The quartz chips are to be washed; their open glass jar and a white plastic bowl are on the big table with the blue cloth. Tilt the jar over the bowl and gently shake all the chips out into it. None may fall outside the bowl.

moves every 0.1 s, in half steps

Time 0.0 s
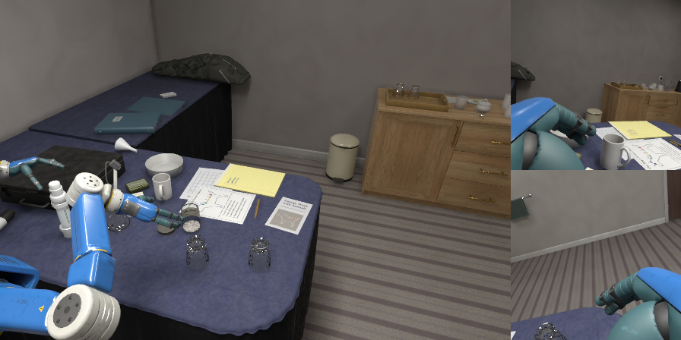C531 R435655453538559571579518442096t515488623i521606624m504606625e419645358 L305680535581557488469524408096t515512623i521394624m504394625e222720475

R498496498 L498498498
L498490498
L498478498
L496460498
L496444498
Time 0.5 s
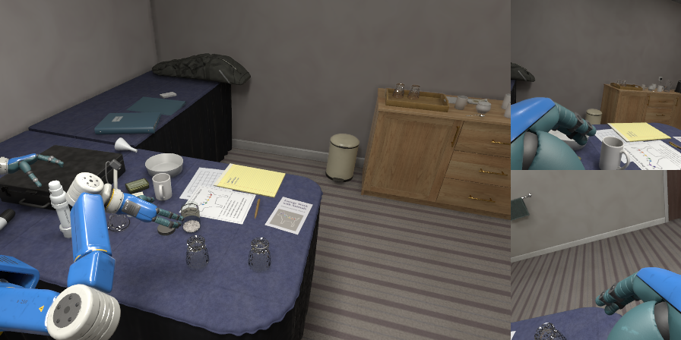C531 R435655453538559571579518442096t515488623i521606624m504606625e419645358 L305676535581557488469524408096t515512623i521394624m504394625e222718477

L496444498
L498454498
L498472498
L498486498
hold
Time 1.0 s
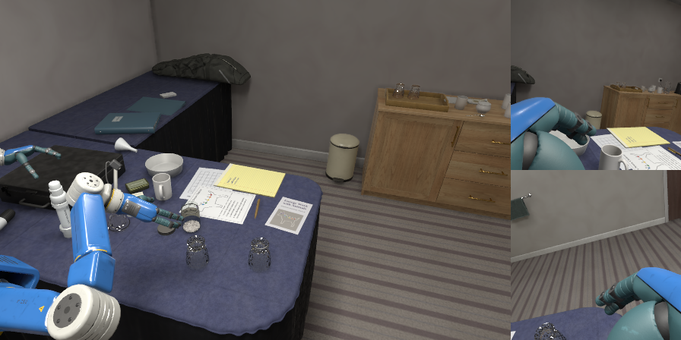C531 R435655453538559571579518442096t515488623i521606624m504606625e419645358 L305667535581557488469524408096t515512623i521394624m504394625e223713482

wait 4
L496496498
hold
hold
L496496498
hold
hold
B500498500
B500492500
B499484500
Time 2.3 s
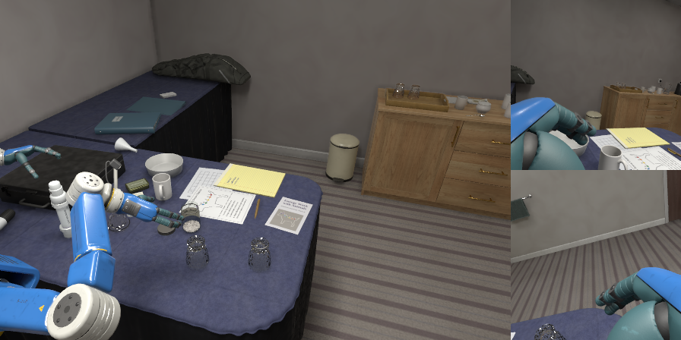C531 R436654453539559571579518442096t515488623i521606624m504606625e421645358 L305667535582556488470524408096t515512623i521394624m504394625e224713482

B499476500
B499468500
B499461500
B499454500
B498449500
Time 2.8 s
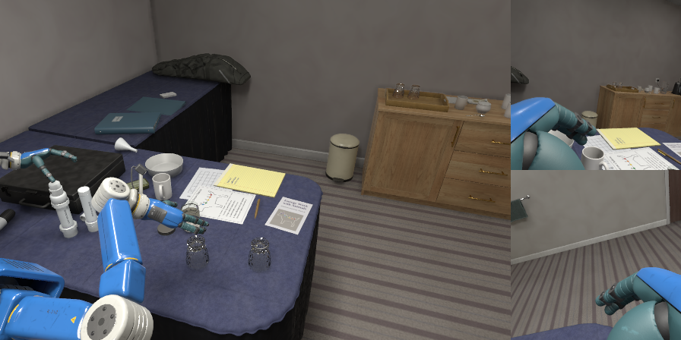C531 R456655446539559571579518442096t515488623i521606624m504606625e438645352 L326667528581557488469524408096t515512623i521394624m504394625e242713476

B498443501
B498440501
B498436500
R502500498 B498433500
B498430500
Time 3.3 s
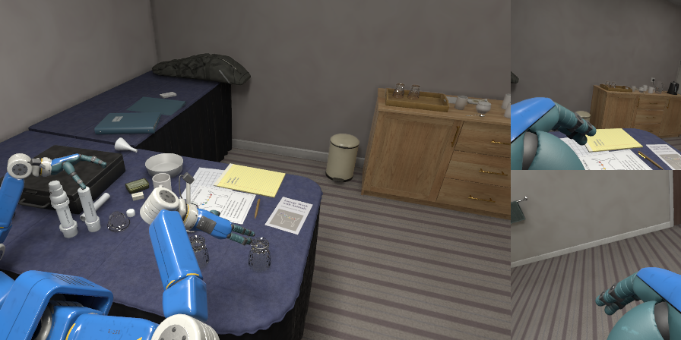C531 R489655436538559571580518442096t515488623i521606624m504606625e470645342 L358667518581557488470524408096t515512623i521394624m504394625e274713466

B498429500
B497429500
B497431500
B498432500
B498435500
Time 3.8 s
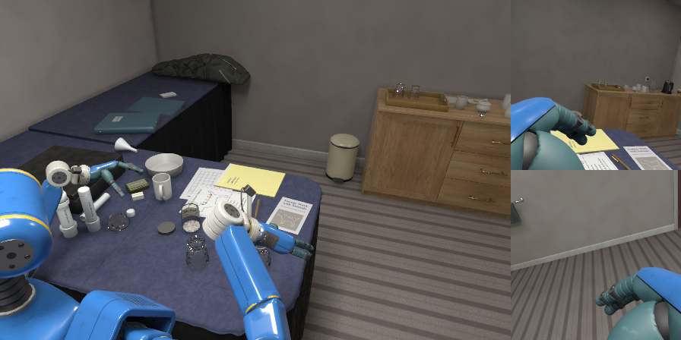C531 R526655424538559571579518442096t515488623i521606624m504606625e507645331 L396667506581557488470524408096t515512623i521394624m504394625e310713454

B498439500
B498444500
B498448500
B499453500
B499460500
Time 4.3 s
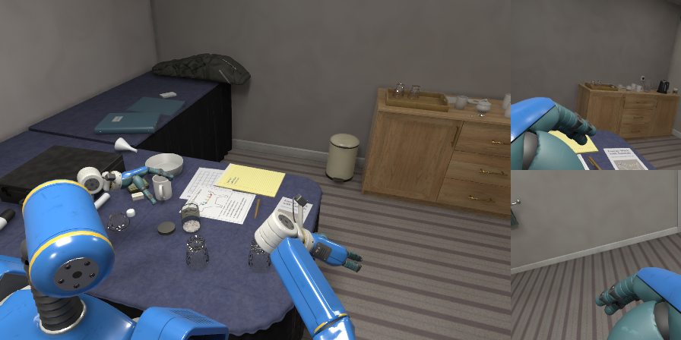C531 R554655415538559571579518442096t515488623i521606624m504606625e536645322 L423667497581557488470524408096t515512623i521394624m504394625e339713445

B499468500
B499475500
B500482500
B500490500
hold
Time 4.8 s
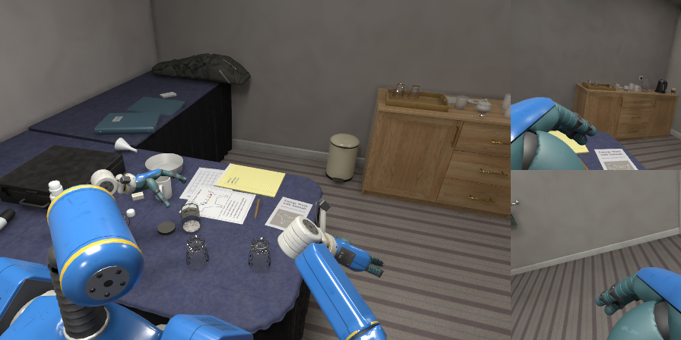C531 R564655412538559571579518442096t515488623i521606624m504606625e548644318 L433667494581557488470524408096t515512623i521394624m504394625e351713441

hold
hold
hold
hold
hold
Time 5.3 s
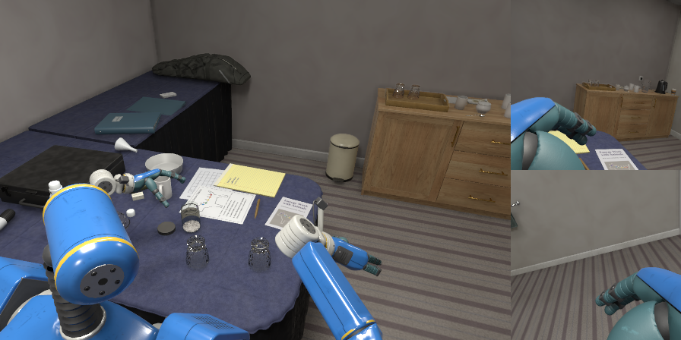C531 R563655413538559571580518442096t515488623i521606624m504606625e548645318 L432667495581557488470524408096t515512623i521394624m504394625e351713441

L498508504500496498500
L490522512498492496500
L483540525496486494500
L479552533494482494500
L476568543492476492500
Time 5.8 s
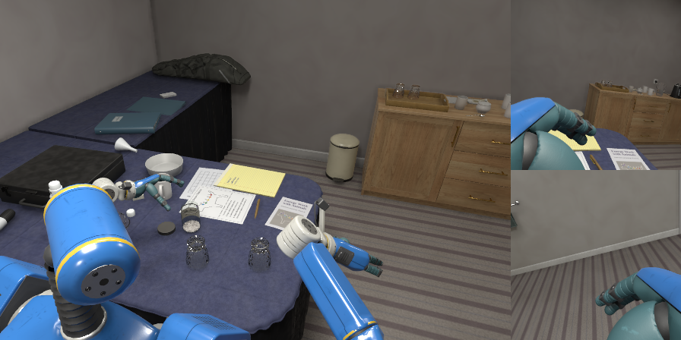C531 R564655413538559571579518442096t515488623i521606624m504606625e548645318 L431674499584554494478522405096t515512623i521394624m504394625e350718437

L474580549492472490500
L472588553492470488500
R496496498 L472590553492468488500
L472592555490468488500
L472592555490468488500
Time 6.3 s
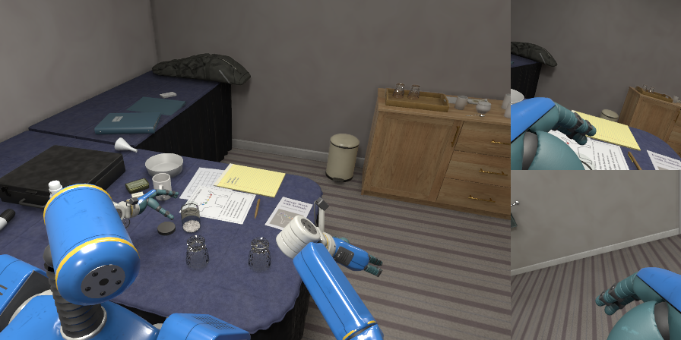C531 R563655413538559571579518442096t515488623i521606624m504606625e548645318 L424698515588546513507514401096t515512623i521394624m504394625e352729425

L472590555492468490500
L472590555492466490500
L474588553492468490500
L476584551492470488500
L478574545492474490500e522508489
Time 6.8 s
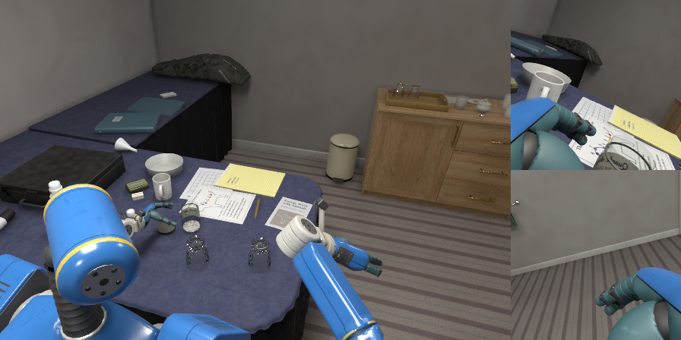C531 R563655413538559571579518442096t515488623i521606624m504606625e548645318 L418720529586539533534505406096t515512623i521394624m504394625e361736417

L481562537492478492500e512504496
L485544529496482494500e510500500
L489530518498488496500e506500502
L494514510498492498500e500498502
Le498500502
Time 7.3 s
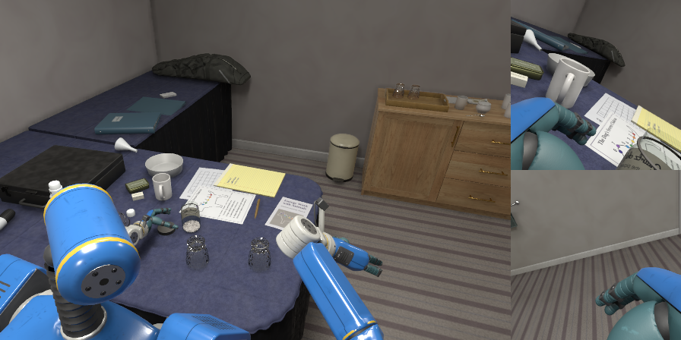C531 R563655413538559571580518442096t515488623i521606624m504606625e548645318 L415729535583537541544500410096t515512623i521394624m504394625e362736417

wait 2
L498496498
hold
Lt500499500i500501500
L508498504m500501500
L520500511
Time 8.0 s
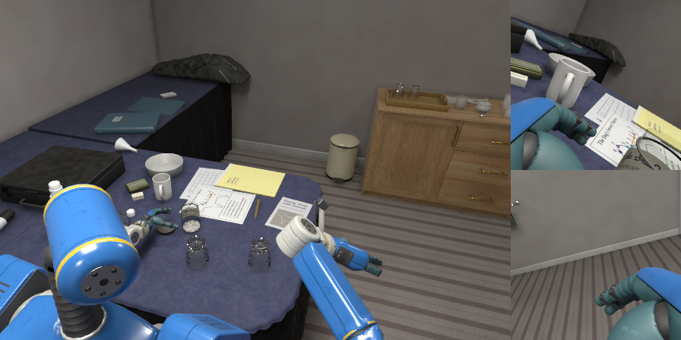C531 R563655413538559571579518442096t515488623i521606624m504606625e548645318 L416729536583538541545500411096t515511623i521396624m504394625e362736417

L541504521500502500500e515484527
L553508528e519478535
L557512532e525476537
L557516530e525476535
L549516522e523480529
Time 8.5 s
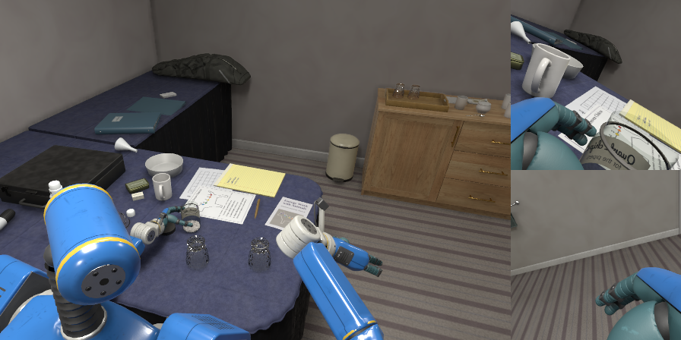C531 R563655413538559571579518442096t515488623i521606624m504606625e548645318 L430733543583538541544500410096t515511623i521395624m504395625e368731425

L539514519e519482523
L528512513e515484519
L522508509e509486516
L510502506
hold
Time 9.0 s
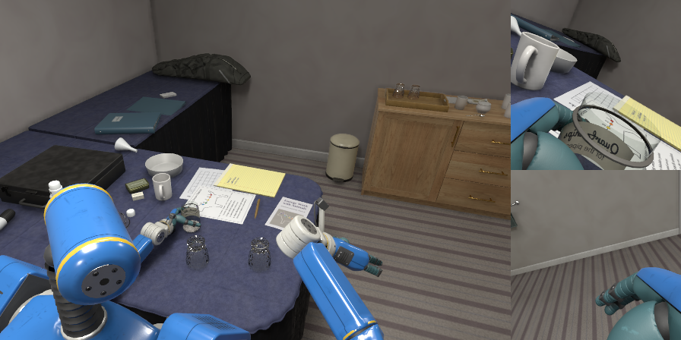C531 R563655413538559571579518442096t515488623i521606624m504606625e548645318 L436735546583538541544500410096t515511623i521395624m504395625e371728429

hold
Lt500491501i500507501m500505500
Li500509501
L498498498t500492501m500505500
Lt500494500i500506500m500505500
Lt500494500i500505500m500505500
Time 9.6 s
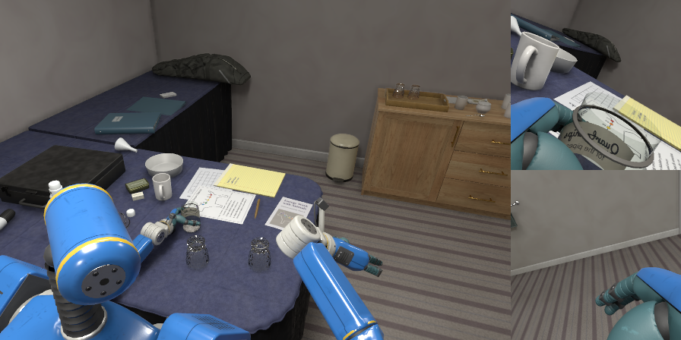C531 R563655413538559571579518442096t515488623i521606624m504606625e548645318 L436735546583538541544500410081t515500624i521406625m504402625e371728429

Lt500494500i500505500m500505500
Lt500494500i500506500m500505500
Lt500494500i500505500m500505500
Lt500495500i500505500m500505500
Lt499500500i500500501m500505500
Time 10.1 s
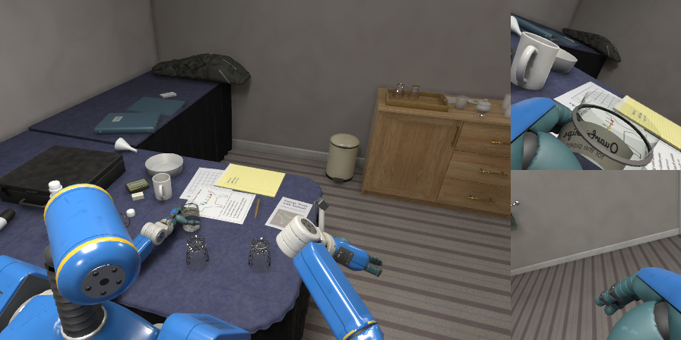C531 R563655413538559571579518442096t515488623i521606624m504606625e548645318 L436735546583538541544500410068t515494624i521412625m504409625e371728429

Lt500501500m500505500
Lm500505500
Lt500487500i500508500m500502500
Lt501474498i500516499m500505499
Lt502464495i499521498m500509499
Lm500510499
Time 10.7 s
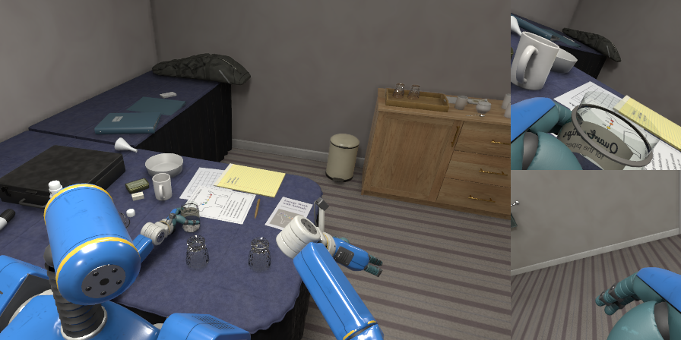C531 R563655413538559571579518442096t515488623i521606624m504606625e548645318 L436735546583538541544500410063t515491624i521415625m504412625e371728429

Lt502466494i499520498m500512499
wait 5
L496496500
hold
hold
hold
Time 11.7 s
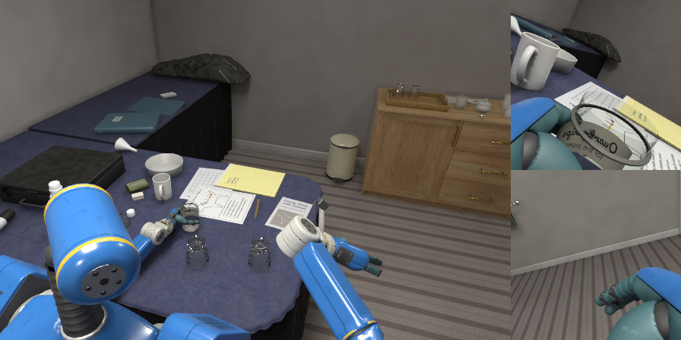C531 R563655413538559571579518442096t515488623i521606624m504606625e548645318 L436735546583538541544500410062t515491624i521415625m504412625e371728429

L498482498
L498466498
L498442494
L495428482502500500500
L488422456
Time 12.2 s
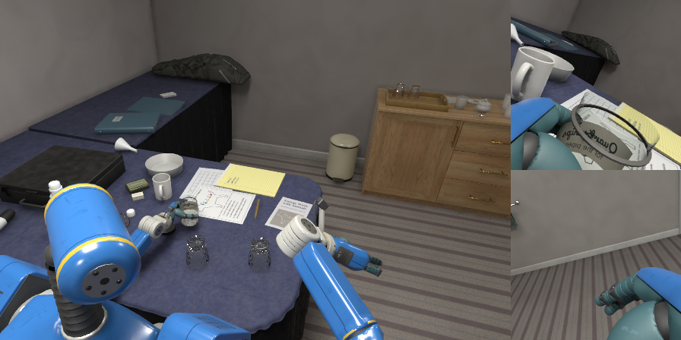C531 R563655413538559571579518442096t515488623i521606624m504606625e548645318 L435725544583538541544500410062t515491624i521415625m504412625e370728430

L479426429
L473432409
L472436399500500498500e470534451
L472440397
L472442395
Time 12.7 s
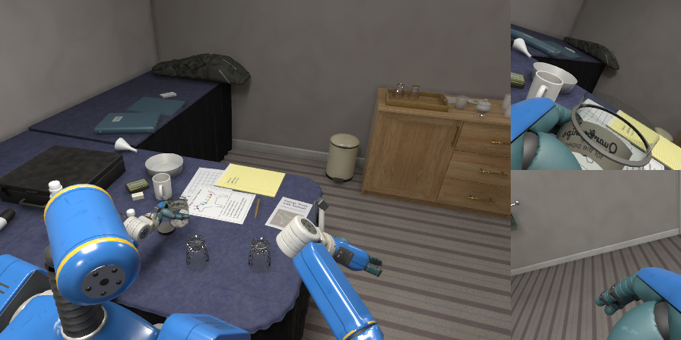C531 R563655413538559571579518442096t515488623i521606624m504606625e548645318 L430710524583537542545500410062t515491624i521415625m504412625e364735419

L472442397
L472442399
L475448411e481510473
L479456425
L484468445
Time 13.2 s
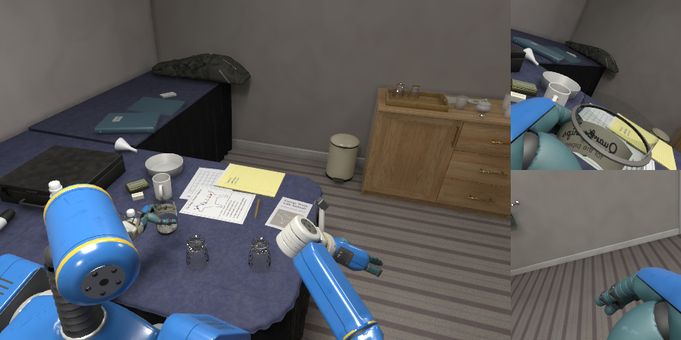C531 R563655413538559571579518442096t515488623i521606624m504606625e548645318 L424697500583537542545500410062t515491624i521415625m504412625e360739410

L489478462
L493488480
hold
hold
hold
B500499501
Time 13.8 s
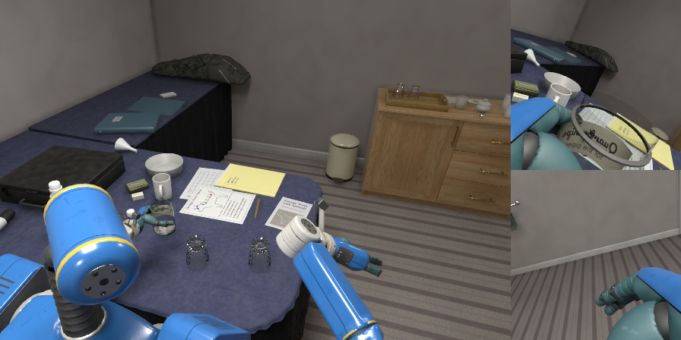C531 R563655413538559571579518442096t515488623i521606624m504606625e548645318 L423696496583537541544500410062t515491624i521415625m504412625e359740408

B498495504
L498496498 B496490507
B493484511
B491478516
B489472520
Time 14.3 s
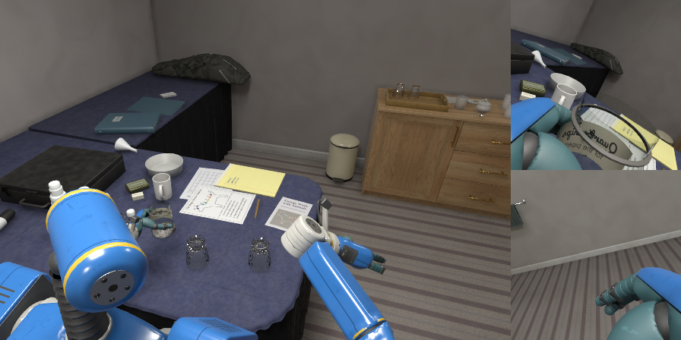C531 R566654414535559573582518445096t515488623i521606624m504606625e554645318 L422696491582537544548500412062t515491624i521415625m504412625e363740402

B488468523
B486463526
B484458530
B483454533
B482450536
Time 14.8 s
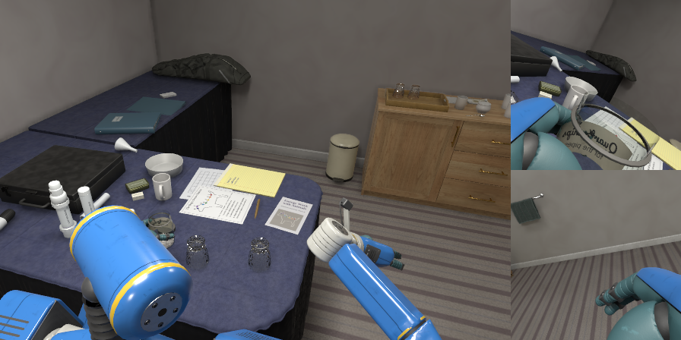C531 R577655416527559576587518455096t515488623i521606624m504606625e575645320 L426695477576537553557500418062t515491624i521415625m504412625e376740383

B480446538
B479442541
B478439543
B477437545
B476435547
